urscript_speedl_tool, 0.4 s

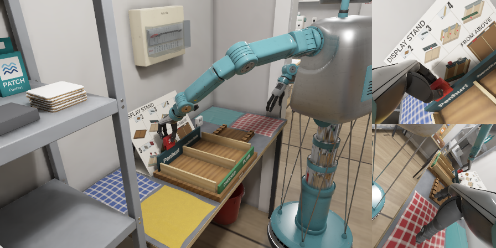R 485 609 1501, -10 99 10, -71 0 -70, 96, tips 15 -12 123, 21 106 124, 4 106 125. L -103 591 1126, 0 100 0, 83 0 -55, 15, tips 16 -30 125, 21 -58 126, 4 -60 125. Base. Camera 742, -2 42 91, 100 4 0

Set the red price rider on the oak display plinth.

speedl(in_tool([0.000, 0.000, 0.000, 0.00, 0.00, 0.00]), a=5) # right
rq_move(0) # right
set_thumb([0.000, 0.000, 0.000]) # right
set_index([0.000, 0.000, 0.000]) # right
set_middle([0.000, 0.000, 0.000]) # right
speedl(in_tool([-0.002, 0.002, 0.002, 0.08, -0.02, -0.11]), a=5) # left
rq_move(255) # left
set_thumb([0.000, 0.000, 0.000]) # left
set_index([0.000, 0.000, 0.000]) # left
set_middle([0.000, 0.000, 0.000]) # left
set_base([0.000, 0.000, 0.000])
